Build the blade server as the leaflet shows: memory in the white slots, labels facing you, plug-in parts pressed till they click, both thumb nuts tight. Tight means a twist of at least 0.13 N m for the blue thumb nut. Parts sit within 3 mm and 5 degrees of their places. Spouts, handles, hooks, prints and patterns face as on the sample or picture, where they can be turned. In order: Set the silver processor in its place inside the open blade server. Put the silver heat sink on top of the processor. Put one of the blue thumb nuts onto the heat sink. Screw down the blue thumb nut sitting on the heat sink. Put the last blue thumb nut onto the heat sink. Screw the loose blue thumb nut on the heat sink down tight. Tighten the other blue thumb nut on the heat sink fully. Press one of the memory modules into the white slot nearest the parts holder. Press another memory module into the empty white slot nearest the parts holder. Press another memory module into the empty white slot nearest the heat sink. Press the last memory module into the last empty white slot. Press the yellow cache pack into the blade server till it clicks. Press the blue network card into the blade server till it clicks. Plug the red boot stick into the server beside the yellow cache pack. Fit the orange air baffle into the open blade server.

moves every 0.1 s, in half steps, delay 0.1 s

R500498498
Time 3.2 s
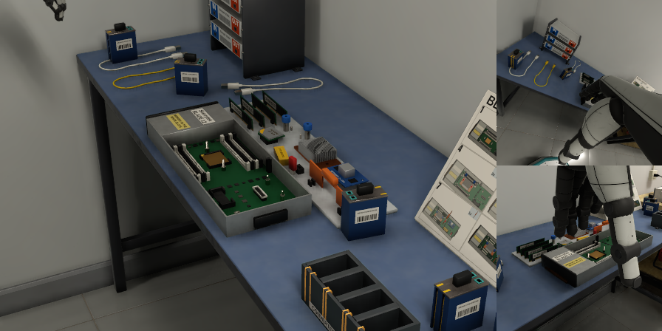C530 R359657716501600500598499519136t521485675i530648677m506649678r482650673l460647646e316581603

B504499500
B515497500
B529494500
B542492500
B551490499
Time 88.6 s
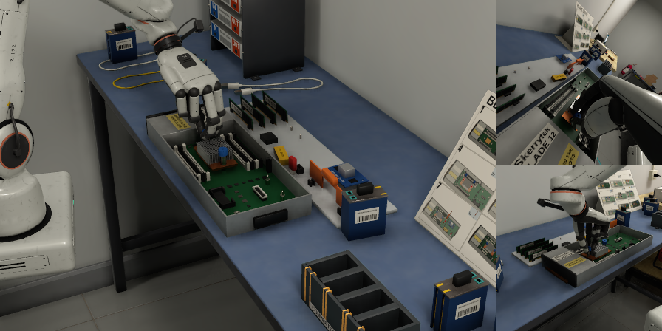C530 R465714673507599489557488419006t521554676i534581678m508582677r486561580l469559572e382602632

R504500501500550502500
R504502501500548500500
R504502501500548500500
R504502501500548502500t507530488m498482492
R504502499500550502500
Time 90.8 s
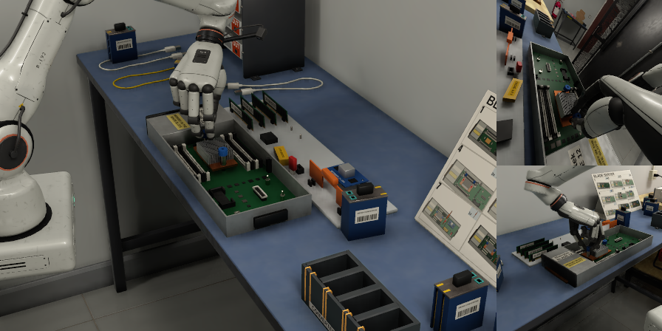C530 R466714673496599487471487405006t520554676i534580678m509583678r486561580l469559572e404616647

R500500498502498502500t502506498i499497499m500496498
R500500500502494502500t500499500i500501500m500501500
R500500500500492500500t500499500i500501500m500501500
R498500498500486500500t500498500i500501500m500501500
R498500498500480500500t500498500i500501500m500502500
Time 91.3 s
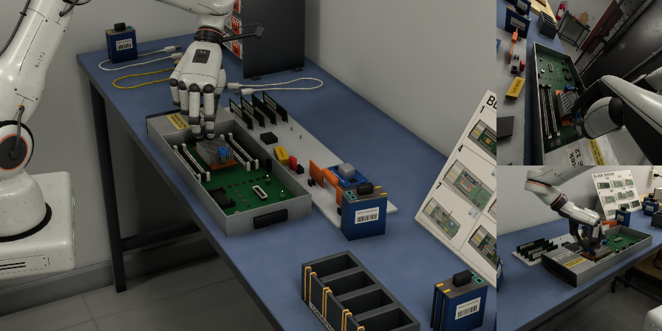C530 R466714674497599488476487404011t520552676i534583678m509585678r486561580l469559572e403616647

R497500497502476500500t501493500i500506500m500506500r500499502l500499502
R497500497502474500500i499507499m500507499r500497505l501498505
R497500497500460500500i499507500m500504499r500495506l502496506
R495500497500446500500m500499500r500498508l501498507
R493498497502436500500
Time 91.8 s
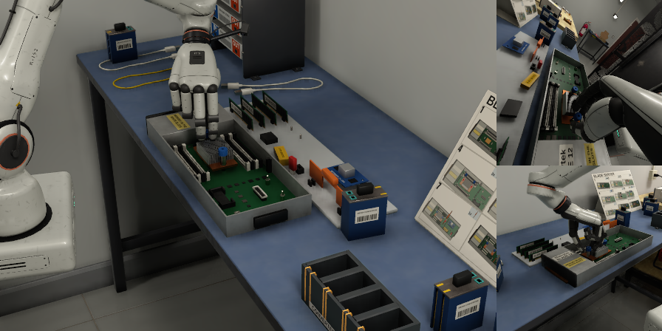C530 R466714673500599487507487401025t521545676i533590677m509592677r486557586l469556578e397612644

R495500497502432500500m500498500r500501505l501500505
R495500497500432500500r500500503
R495500495502430500500i500499500r500500503
R495500495502430500500r500499502l500500501
R495500495502430500500i501498500
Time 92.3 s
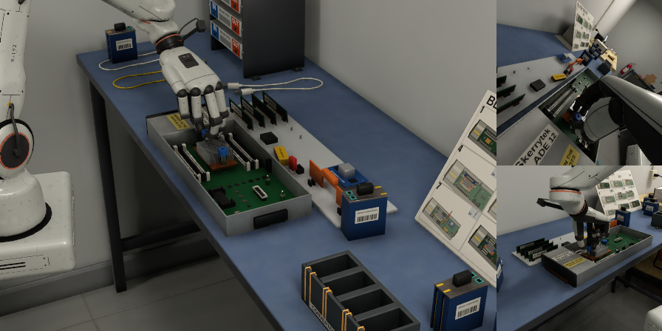C530 R465714673507599490570488430024t521545676i533591678m509589678r486557593l470555584e380601628

R497500497502430500500i501497500r500500501
R497500495502430500500
R499500494502430500500
R499498494504430499500
R500496492504432499500m501501501
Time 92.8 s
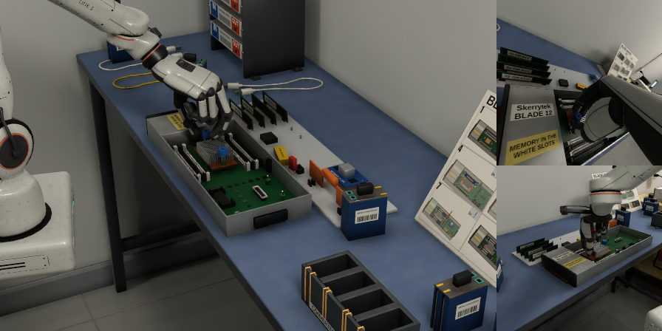C530 R465714673511599497599489489022t521545676i534589678m508588677r486557594l470555584e366597610

R501498494504434499500
R501498496504450499500
R501496496504468499500m500502502
R503498495502476500500
R503498495502478500500
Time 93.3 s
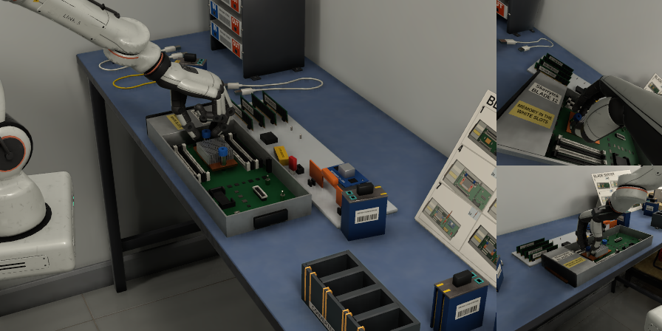C530 R464714672511599502595489530023t521545676i534589678m509589678r486557594l470555584e359598604

R501498496502480500500
R502498498502482500500
R503498497500486500500
R502498498500488500500
R502500498502488500500m500500499
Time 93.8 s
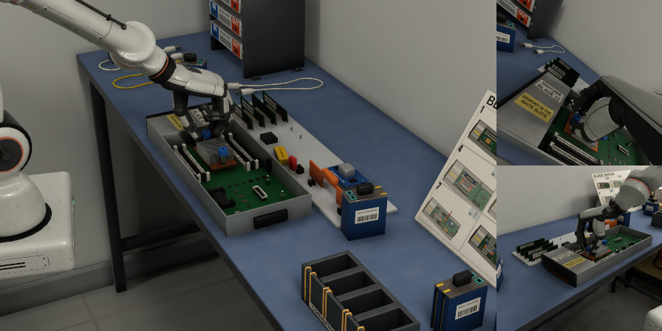C530 R465714672510599504588489545023t521545676i534589678m509590679r486557594l470555584e358598604

Rm500499499
R500498498500498500500
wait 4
R500500498
hold
hold
Rt501504500i500495500m500495500
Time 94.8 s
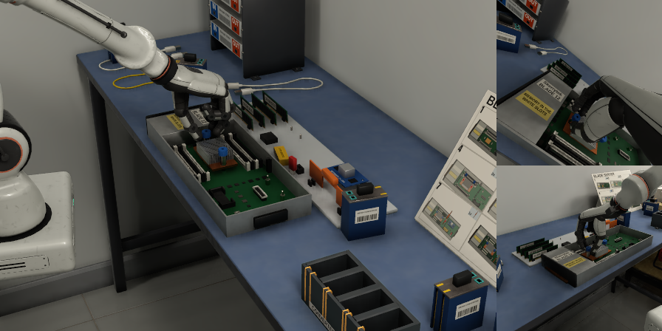C530 R465714672510599505586489549023t521545676i534589678m509589678r486557594l470555584e357598604

R499500496
Ri500495500m500495500
Rt500503500i500495500m500495500
Rt500498500i500495500m500495500
Ri499500500m500495500
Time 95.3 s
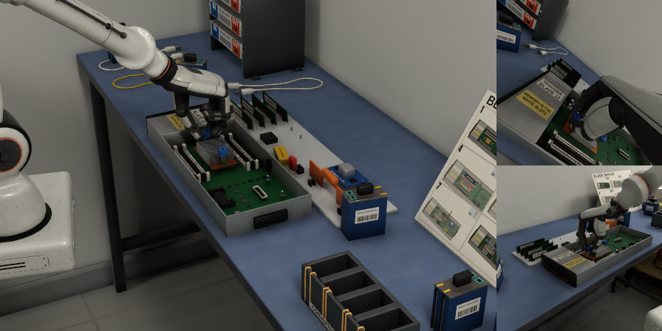C530 R464714672510599505586489549012t522548676i534582678m509582678r486557594l470555584e357598604

Rt500506499i499497499m500497499r500500499
R498500498t501519495i498491497m499492496r500500496l501501497
Rt503530490i497485495m499487493l501501496
Rt503524492i497487495m499489494r500500496
Rt503522493r500500496l501501496
Rt503525491i497486495m499487494r500500496
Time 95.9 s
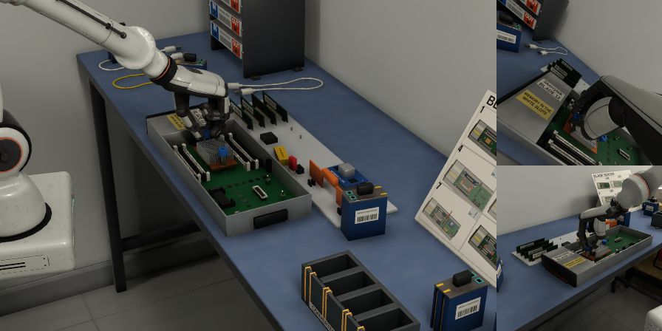C530 R464714672510599505586489549008t521551676i534580678m509579678r486557590l470556581e357598604

Rt504530489i497484494m499485493r500501496l500501497
R498500498500504502500t504531487i497483493m499484492r500501496l500501497
R496502499500510502500r500501496l500501497
R496500501500514500500t504531488r499501496l500501497
R496500501500516500500
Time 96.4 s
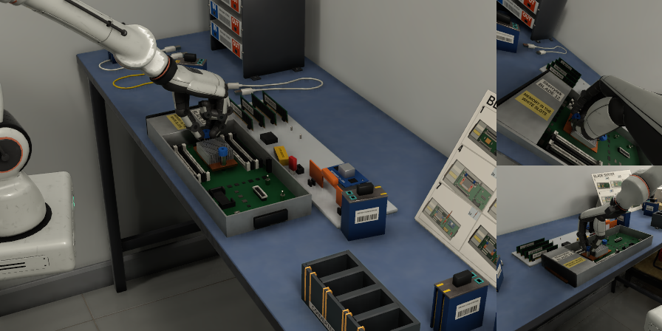C530 R464714672510599505588489546007t520551676i535579678m509579678r486558583l470558575e357598604

R496502501500518500500t505530488r499502498l500501498
R498502500500518500500
R496502501500520500500
R496502501500528502500t507531488r500502499
R496502501500534502500
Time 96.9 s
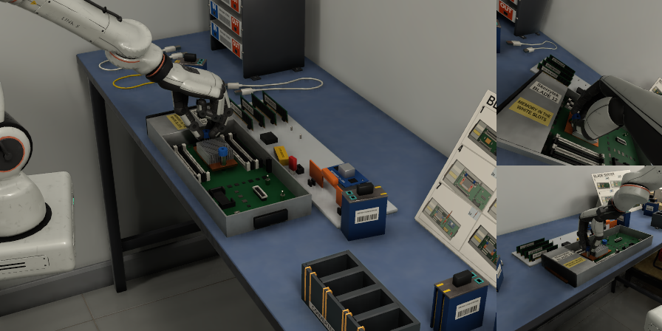C530 R464714672511599503595488529007t519552676i535579678m509580678r485560580l469560573e359598603

R497502503500538500500
R497502503498538500500
R498502502498538500500
R498502502500538500500t509530488
R498502502500538502500
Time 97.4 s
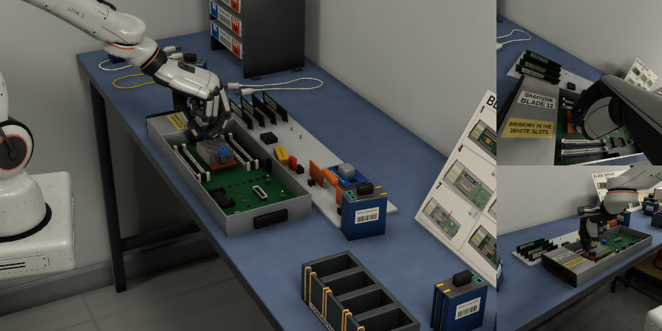C530 R465714672512599499599488499007t519551676i535579678m509580678r486561580l469560572e363597607

R498504502498538502500
R498504502498538502500
R498504500500538500500
R498504500500540500500t512531488i495484494m499482491
R500504500500540502500
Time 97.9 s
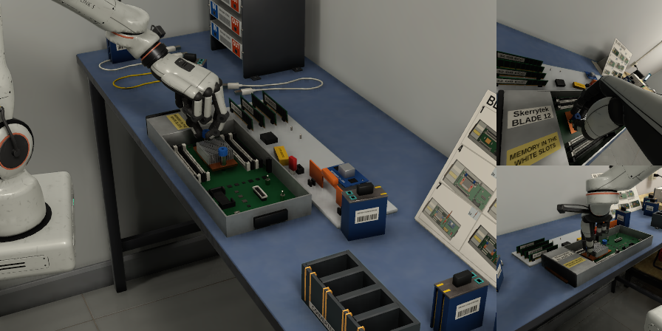C530 R465714673511599495593488465007t516552675i535578677m509581678r486561580l469560572e370598615

R500504500500538502500t514531488
R498504498500538502500
R498504498500538502500t516531488m498480490
R498504498500540502500
R498504498500540502500t517531488
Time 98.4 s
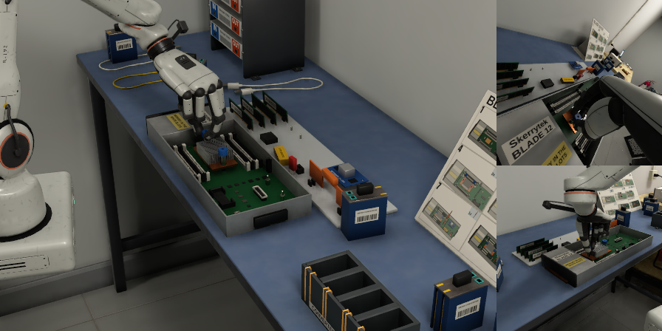C530 R465714673509599491573488432006t515552675i534577677m508581678r486561580l469560572e380601628

R498504498500540502500
R498504498500538502500t518531488
R498502498500538500500
R498502498500540500500
R500502498500538502500t519531487i496484493
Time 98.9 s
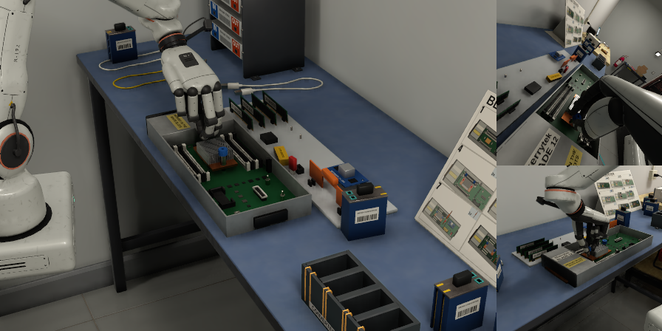C530 R465714673506599489548488413006t516552675i534578678m508581678r486561580l469560572e386604635

R498502498500528502500
R498502498500518502500
R498502498500514500500
R498502498500514500500
R498502498500514502500
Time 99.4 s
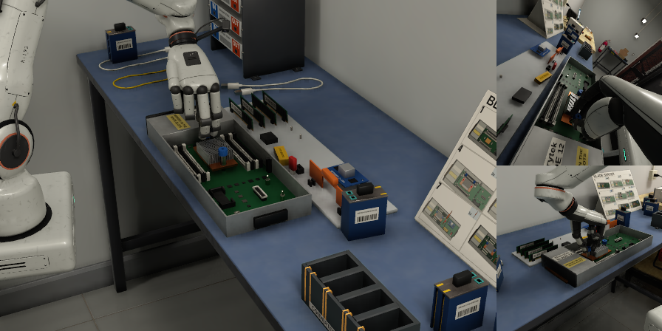C530 R465714673503599488526488404006t518553675i534578678m508581678r486561580l469560572e391608640

R498502498500514502500
R498502498500514500500
R500498498500498500500t519531487
hold
hold
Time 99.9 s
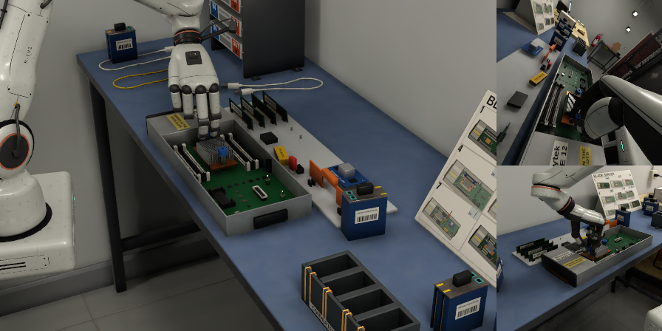C530 R465714673502599488522487403006t519552675i534578677m508581678r486561580l469560572e392608641

hold
hold
R498500498500496500500t513524491i497487495m500485493
R498500498500490500500t504508498i499496499m500495498
R498500498502484500500t500499500i500501500m500501500
R497500497502478500500t500499500
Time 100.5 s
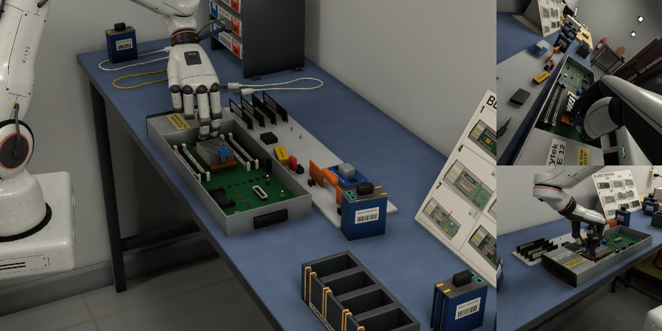C530 R465714673503599488527488405008t520551676i534579678m508582679r486561580l469560572e390607640

R497502497500476500500t501498500i500501500m500501500
R495502497500476500500t501498500i500502500m500502500
R495502497500474500500t501495500i500507500m500506500r500499502l500499502
R497502497502476500500t501493500i500510499m500508499r500500505l500500504
R497502497502480500500t500495501i499511500m501508500r500497508l500498505
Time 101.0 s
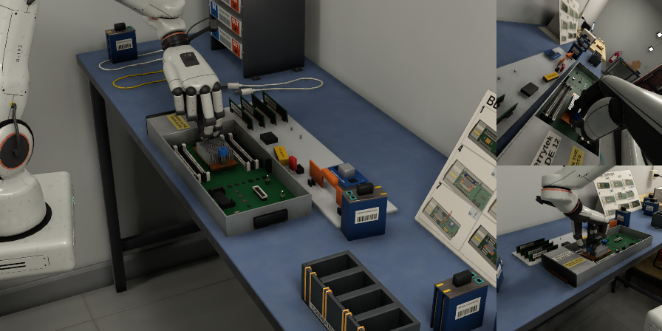C530 R465714673505599489549488414017t521546676i534583677m508586678r486561581l469559574e385604635

R497500497500486500500i499509501m501506500r500499504l501497508
Ri499504501r500496506
Rt500501500m501500500r500497505l501498504
R502500498502500500500i500500501m500498500l501500502
Ri500499500m500497500r500500503l501500502
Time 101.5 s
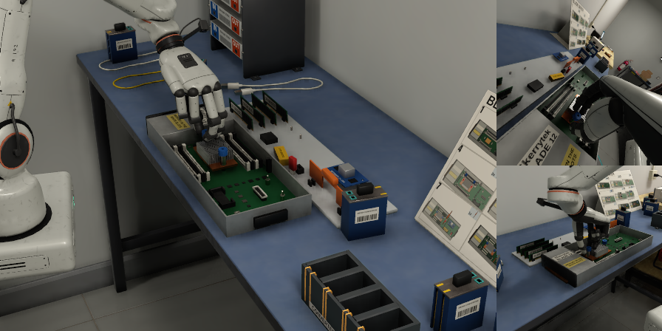C530 R465714673506599489556488418029t521543677i533593678m509593678r486556590l469556582e384603633

Ri501499500r500501502
R499500496i501499500
R500492498i501498500r500501501
R500484498
R500472498500496500500i500499500
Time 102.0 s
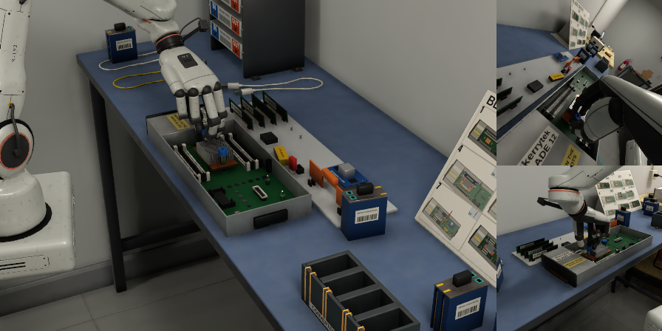C530 R465714673506599490556488418026t521543677i534591678m509590678r486557593l470556584e383603632

R499464496500492500500
R500462492500484500500
R502468489500474500500
R503480487500464500500
R503490485500454500500
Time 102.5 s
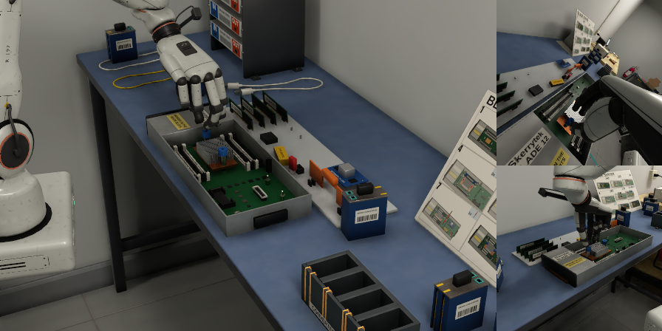C530 R465706672507599491566488426025t521543677i534590678m509590678r486557594l470556584e378600626

R503496485502448500500
R503498485502448500500
R503500483502448500500
R503498483502446498500
R504496483502446498500
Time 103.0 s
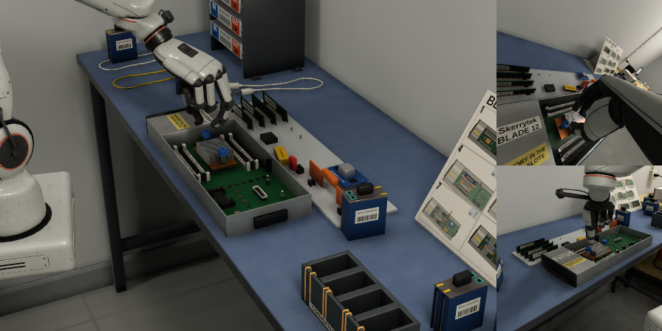C530 R467705669510599495593489464025t521543677i534590678m509590678r486557594l470556584e367597610

R504498483502446500500
R504500483502448500500
R505498485502448500500
R505496487502460500500
R504496489503472497500
